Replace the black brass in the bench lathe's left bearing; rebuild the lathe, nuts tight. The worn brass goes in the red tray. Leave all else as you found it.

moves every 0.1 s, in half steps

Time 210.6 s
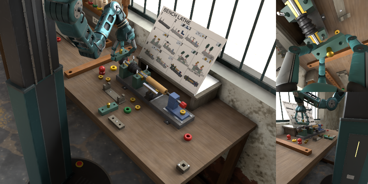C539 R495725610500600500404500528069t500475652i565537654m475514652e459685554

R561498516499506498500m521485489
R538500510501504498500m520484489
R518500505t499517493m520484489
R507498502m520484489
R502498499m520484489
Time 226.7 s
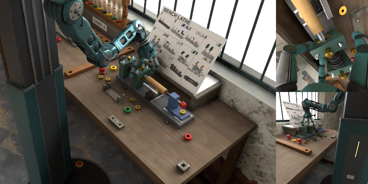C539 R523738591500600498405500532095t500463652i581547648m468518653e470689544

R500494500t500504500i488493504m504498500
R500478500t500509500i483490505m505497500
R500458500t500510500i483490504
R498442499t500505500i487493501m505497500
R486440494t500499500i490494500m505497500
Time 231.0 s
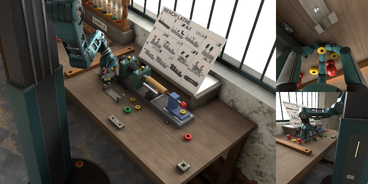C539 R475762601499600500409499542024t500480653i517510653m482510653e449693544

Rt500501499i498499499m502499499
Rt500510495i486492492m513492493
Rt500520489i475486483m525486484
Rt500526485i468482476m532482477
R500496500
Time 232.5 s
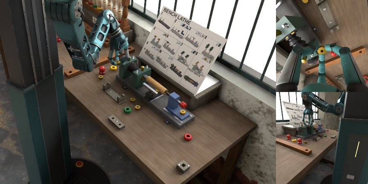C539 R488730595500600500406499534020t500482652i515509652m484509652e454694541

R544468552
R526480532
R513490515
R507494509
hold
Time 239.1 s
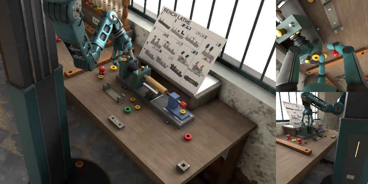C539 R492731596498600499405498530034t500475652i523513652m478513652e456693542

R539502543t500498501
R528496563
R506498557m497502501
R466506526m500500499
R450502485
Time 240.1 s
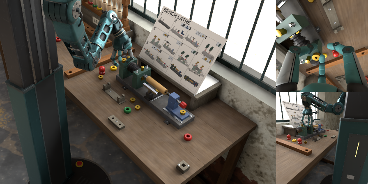C539 R492731596498600499405498530034t500475652i523513652m478513651e456693542

R539502543t500498501m500500501
R528496563
R503500553
R463506523
R450500485
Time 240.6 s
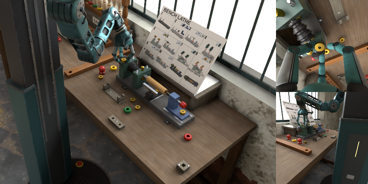C539 R492731606500600500405500531040t500467654i523513652m477513653e457689550

R451496453
R477500440t500510497
R513500451t500511497
R525502472t500503499
R516504491t500499500
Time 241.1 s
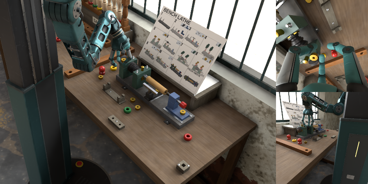C539 R491731595500600500405500531035t500475652i523513652m477513653e455694541

hold
hold
hold
R498498499
hold
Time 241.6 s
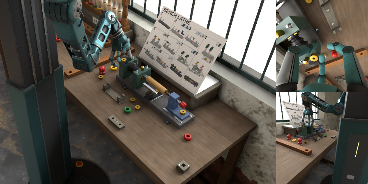C539 R490731594500600500405500531036t500473652i523513652m477513653e455694541

R502500501
hold
R498498499
hold
hold
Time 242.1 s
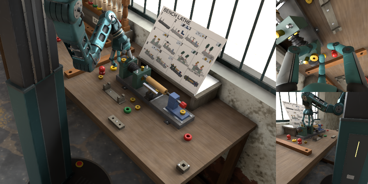C539 R490731594500600500405500531036t500473652i523513652m477513653e455694540

R526500511
R547500526
R536500546
R526498563
R503500553
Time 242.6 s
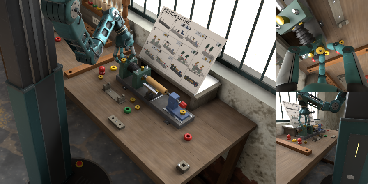C539 R494730603500600500405500530037t500473652i523513652m476514653e458689548

R463504525
R448500486
R449498452t500504499
R479500440t500512497
R520498453t500512497
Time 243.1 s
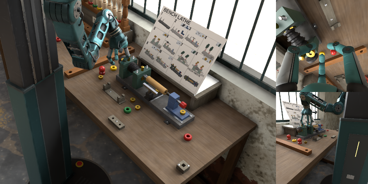C539 R488730597500600500405500531036t500474652i523513652m477513653e454693543

R553502483t500503499
R561504516t500499500
R537502542t500498501
R526498561
R503500553
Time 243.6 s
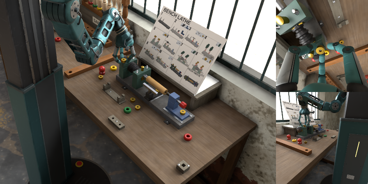C539 R494730602500600500405500530036t500474652i523513652m477514653e458690548

R465504524
R450500485
R450498456
R477500442t500510497
R517500451t500511497
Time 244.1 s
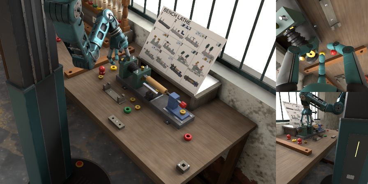C539 R488731597500600500405500531036t500474652i523513652m477513653e454693543

R551502481t500502499
R561504516
R537502544t500498501
R526496563
R501500554
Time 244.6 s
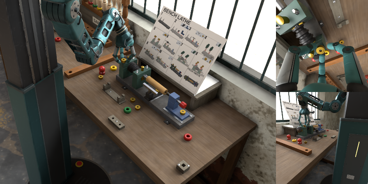C539 R495731604500600500405500530037t500474652i523513652m477514653e458689548

R463506523
R450500485
R450498454
R477500440t500511497
R517500451t500512497
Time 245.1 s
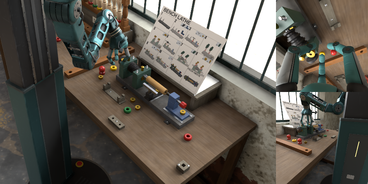C539 R488731597500600500405500531036t500474652i523513652m477513653e454693543

R551502483t500503499
R561504516t500499500
R537502544
R526496561
R503498553
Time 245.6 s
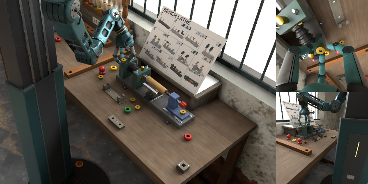C539 R494731604500600500405500530036t500474652i523513652m477514653e458690548

R463506525
R448500486
R450498454
R477502440t500511498
R517500451t500512497
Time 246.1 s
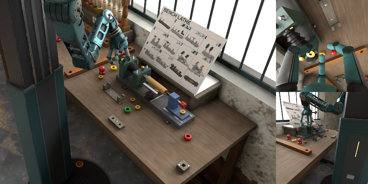C539 R487731598500600500405500531037t500472653i523513652m477513653e454693543

R551502483t500503499
R561504516t500499500
R537502544
R526496561
R500500552
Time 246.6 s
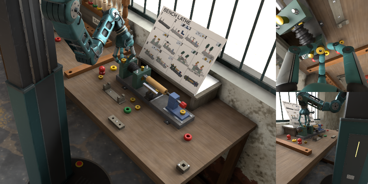C539 R494731604500600500405500530036t500474652i523513652m477514653e458690548

R463506523
R450500485
R450498456t500505499
R477500442t500511497
R518498453t500511497
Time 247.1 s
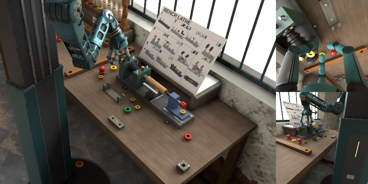C539 R488731597500600500405500531036t500474652i523513652m477513653e454693543

R551502483t500502499
R560504514t500499500
R537502542t500498501
R526498561
R500502552
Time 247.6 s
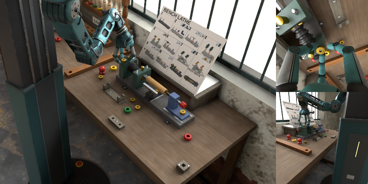C539 R495731604500600500405500530036t500474652i523513652m476514653e458690548

R461504524
R448500486
R450498456
R477500442t500512497
R513498451t500512497
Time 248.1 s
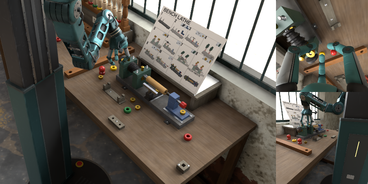C539 R487731598500600500405500531037t500472653i523513652m477513653e454693543

R525502472t500502499
R516504491t500499500
hold
hold
hold
